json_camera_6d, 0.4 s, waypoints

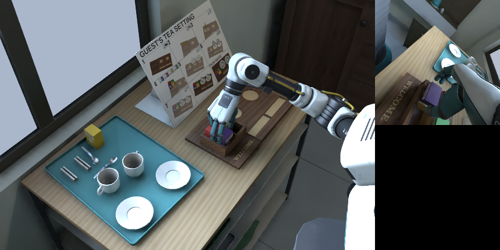R 119 23 1312, 1 69 72, -59 59 -55, 61, tips 15 9 124, 24 85 126, 6 85 126, -10 41 62, -22 39 56. Base. Camera 1061, -1 -69 -72
{"arm": {"position": [0.119, 0.023, 1.312], "rotation": [0.807, 0.420, -0.416, -0.591, 0.589, -0.551], "gripper": 0.061, "thumb": [0.015, 0.009, 0.124], "index": [0.024, 0.085, 0.126], "middle": [0.006, 0.085, 0.126], "ring": [-0.010, 0.041, 0.062], "little": [-0.022, 0.039, 0.056]}, "base": [0.000, 0.000, 0.000]}

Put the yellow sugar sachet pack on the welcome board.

{"arm": {"position": [0.118, 0.004, 1.292], "rotation": [0.807, 0.420, -0.416, -0.591, 0.590, -0.551], "gripper": 0.062, "thumb": [0.015, 0.009, 0.124], "index": [0.024, 0.085, 0.126], "middle": [0.006, 0.085, 0.126], "ring": [-0.010, 0.041, 0.065], "little": [-0.022, 0.040, 0.059]}, "base": [0.000, 0.000, 0.000]}
